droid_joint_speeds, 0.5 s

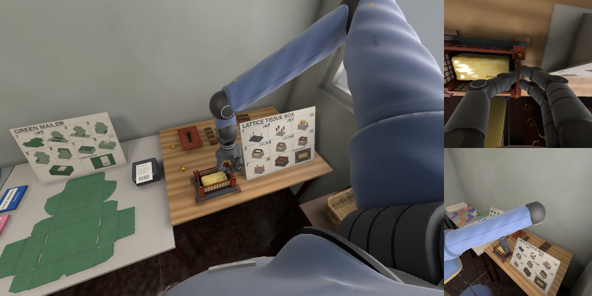R joints 108 37 -128 132 -66 -7 -92, 544 -215 931, 1 -9 -100, 1 -100 9, 0, tips 0 -11 176, 15 10 178, -15 10 178. Torso joints 773. Base. Head -19 48. Camera 131 -33 1587, 63 -22 -75, -33 -94 0

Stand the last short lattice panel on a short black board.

[-0.10, 0.02, 0.05, -0.03, -0.04, -0.06, -0.02, 1.00, 0.000, 0.000, 0.000, 0.000, 0.000, 0.000, 0.000, 0.000, 0.000, 0.006, 0.000, 0.000, 0.000, 0.00, 0.00]
